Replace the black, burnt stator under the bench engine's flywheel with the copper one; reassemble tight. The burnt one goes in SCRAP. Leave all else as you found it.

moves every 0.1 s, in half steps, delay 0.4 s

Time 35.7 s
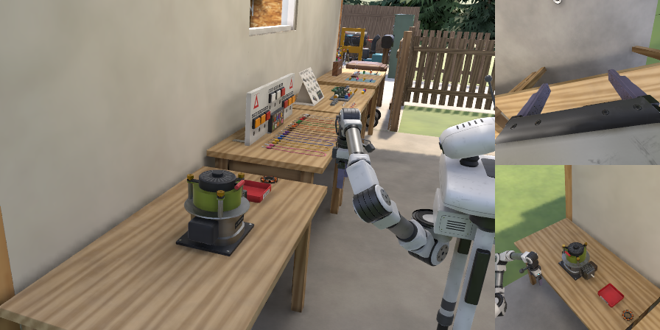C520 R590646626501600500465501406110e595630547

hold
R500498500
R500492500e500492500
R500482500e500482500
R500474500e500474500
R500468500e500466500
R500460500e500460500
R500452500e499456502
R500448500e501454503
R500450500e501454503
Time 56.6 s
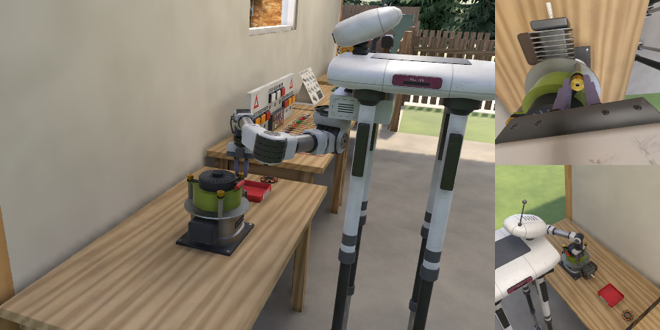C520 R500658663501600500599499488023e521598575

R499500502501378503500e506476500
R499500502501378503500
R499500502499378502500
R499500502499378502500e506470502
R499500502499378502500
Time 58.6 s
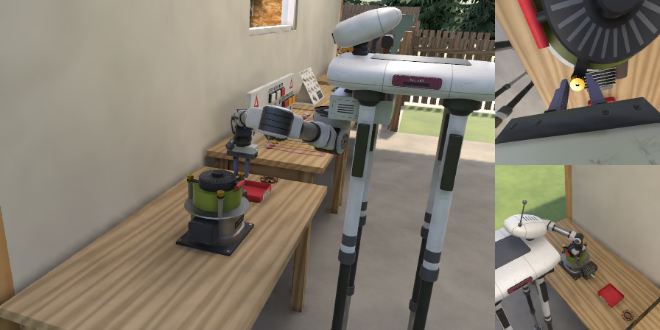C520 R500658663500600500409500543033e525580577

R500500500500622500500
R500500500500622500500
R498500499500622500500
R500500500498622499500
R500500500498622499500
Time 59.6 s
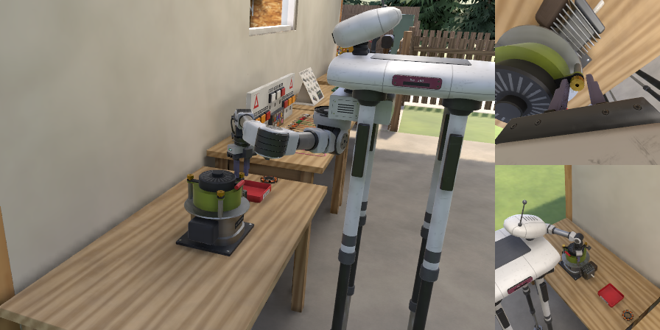C520 R500658663500600500587500550033e522595574

R500500500498622499500
R500500500498622499500
R500500500500622500500
R500500500500622500500
R499500497499620502500
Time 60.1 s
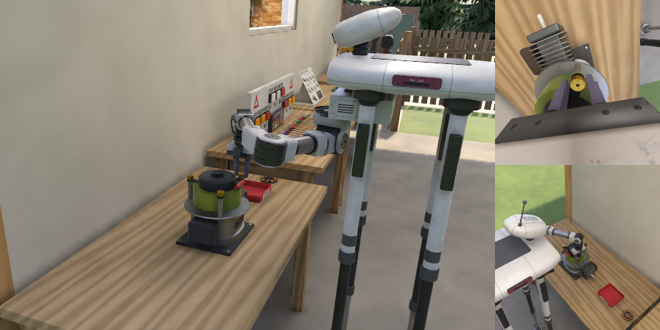C520 R500658663500600500583500445033e521602574

R500500500499620502500
R500500500498620499500
R500500500498608499500
R500500500498588499479e496516501
R500500500500552500500
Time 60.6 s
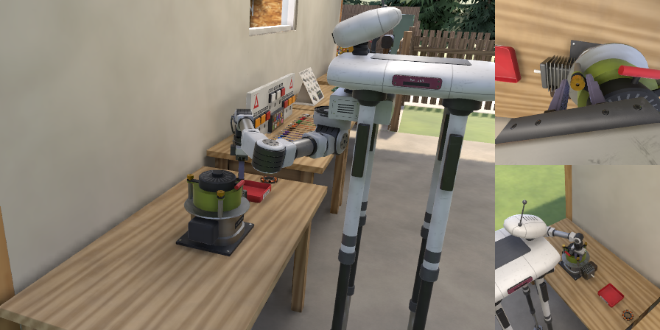C520 R500657663500600500488500401033e521606574

hold
hold
hold
hold
hold
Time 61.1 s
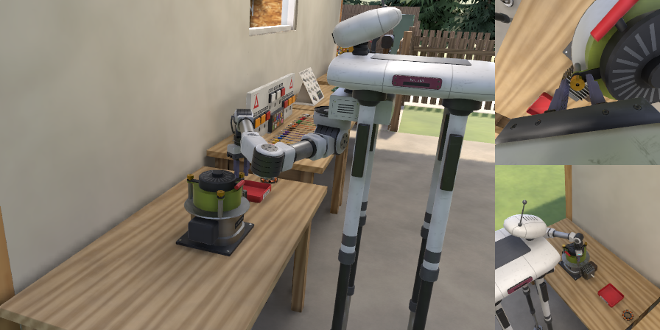C520 R500658663500600500418500443033e520610575

hold
R500500500500466500500
R500500500500430500500
R500500500500402500500
R500500500500386500500
R500500500502380501500e502490501
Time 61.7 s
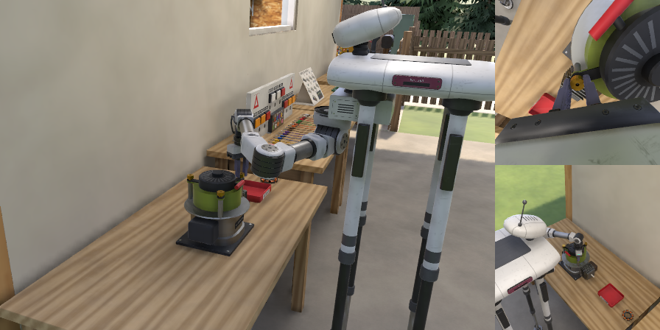C520 R500658663500600500417500444023e520610575

R500500500502378501500
R500500500502378501500
R500500500502378501500
R500500500502378501500
R500500500502378501500
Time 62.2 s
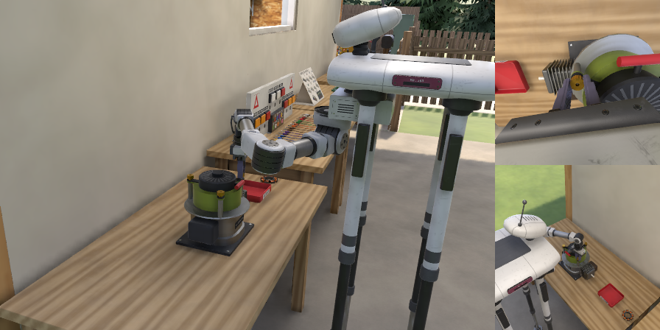C520 R500657663500600500490500401023e520606574

R499500502501378503500
R499500502501380503500
R499500502501380503500e506484496
R499502502501378503500
R499502502501378503500
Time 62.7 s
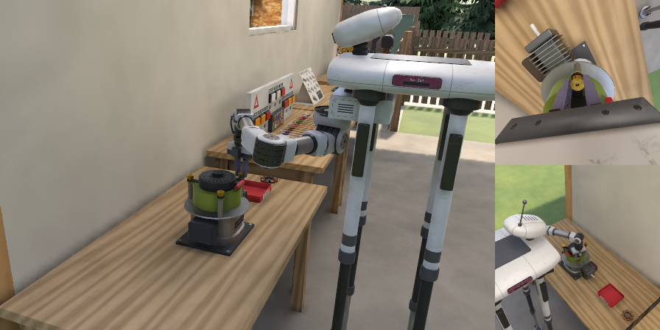C520 R500657663501600500584499446023e521601574

R499502502501378503500
R499502502501378503500e504482499
R499502502501378503500
R499502502501378503500
R499502502501378503500
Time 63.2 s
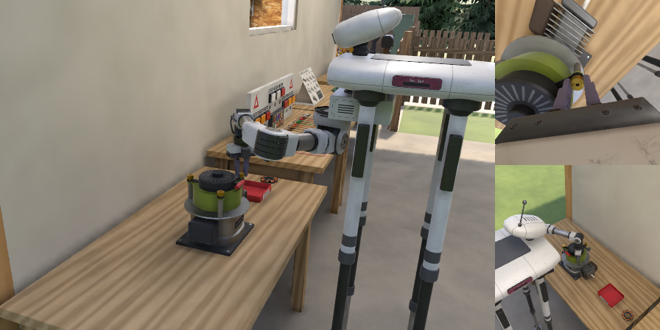C520 R500657663501600500586499551023e522595575

R499502502499380502500
R499502502499380502500
R499502502501378503500
R499502502502380501500e508470507
R500502500500394500500
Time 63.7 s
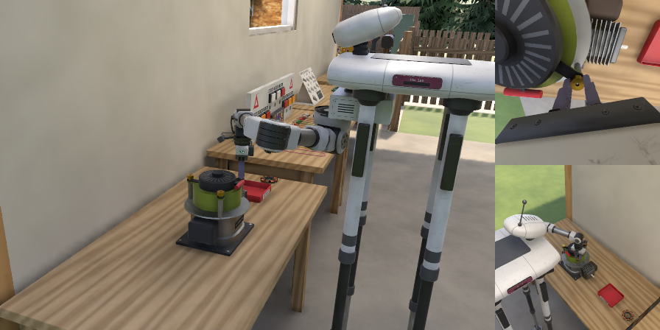C520 R500657663501600500492500600023e523589575

R500502500500412500510e504480506
R500502500500448500500
R500502500500480500500
hold
hold
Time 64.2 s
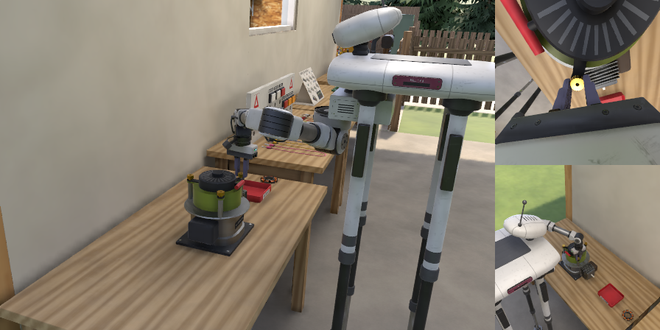C520 R500657663500600500409500542023e525580577

hold
R502500501500506500500
R500500500500536500500
R500500500500568500500
R500500500500596500500
